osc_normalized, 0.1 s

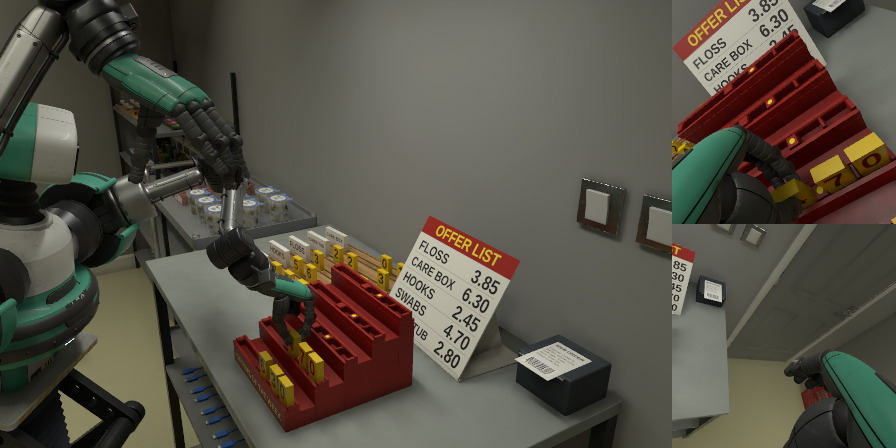R 455 -235 499, 0 0 -100, 100 0 0, 96, tips 15 -12 123, 21 106 124, 4 106 125, -13 107 122, -28 104 102. L 511 67 110, 1 -2 -100, -79 -62 0, 9, tips 15 -33 124, 25 -57 126, 7 -58 125, -10 -43 56, -22 -42 51. Base. Camera 698 -833 660, -11 93 -34, 99 11 -1

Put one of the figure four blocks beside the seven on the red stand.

[0.000, 0.000, 0.000, 0.000, 0.000, 0.000, -1.00, 0.000, 0.000, 0.000, 0.000, 0.000, 0.000, 0.000, 0.000, 0.000, 0.000, 0.000, 0.000, 0.000, 0.000, 0.000, -0.001, 0.000, -0.006, 0.000, 0.000, 0.000, 1.00, -0.012, 0.056, 0.012, 0.006, -0.019, 0.006, 0.000, -0.013, 0.006, 0.000, 0.000, 0.000, 0.000, 0.000, 0.000, 0.000, 0.000, 0.000]
